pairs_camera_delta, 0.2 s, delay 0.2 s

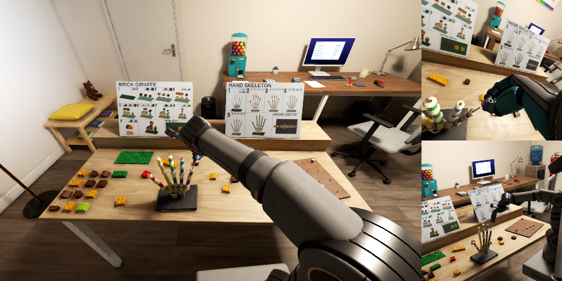R -49 59 576, -33 69 65, 53 -43 73, 4, tips 12 31 105, 20 48 105, 5 49 105. Base. Camera 1415, 0 -79 -62

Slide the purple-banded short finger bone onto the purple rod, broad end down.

position x=-2 y=+1 z=-1 rotation rx=+0.0 ry=-0.6 rz=+0.0 grip=-4 thumb thumb_x=+0 thumb_y=+6 thumb_z=-1 index index_x=+0 index_y=-2 index_z=-1 middle middle_x=+0 middle_y=-3 middle_z=-2 | base forward=+0 left=+0 turn_left=+0.0
